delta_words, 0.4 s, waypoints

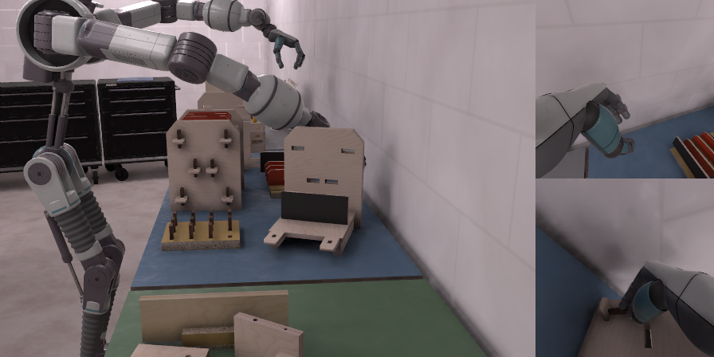R 236 466 1557, -10 74 -67, 94 -16 -31, 0, tips 4 55 149, 26 61 154, 9 56 81. L 88 149 2378, 3 88 -47, -100 1 -5, 42, tips 21 -27 153, 34 -89 154, 9 -89 154. Base. Camera 565, 0 26 96, 100 1 0

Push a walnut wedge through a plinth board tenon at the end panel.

R left 1 down 18 near 7 tipaway 1t518512498i502486494m500499499 L right 3 near 3 tipaway 0 open 1t500500500i500500500m500500501
